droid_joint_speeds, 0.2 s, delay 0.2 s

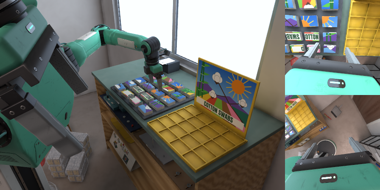R joints -1 123 45 114 -47 87 -151, 408 -297 520, 35 19 -92, 30 -95 -8, 110. L joints 105 88 -103 125 -95 89 -111, 433 454 157, 10 6 -99, 52 -85 0, 90. Torso joints 611. Base. Camera 537 -505 673, -15 84 -51, 99 15 -5

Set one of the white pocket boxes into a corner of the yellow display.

[-0.01, 0.00, 0.01, 0.00, 0.00, 0.00, 0.00, 0.00, 0.25, 0.27, -0.52, -0.25, -0.27, -0.22, -0.15, 0.18, -0.001, 0.000, 0.000, 0.00]
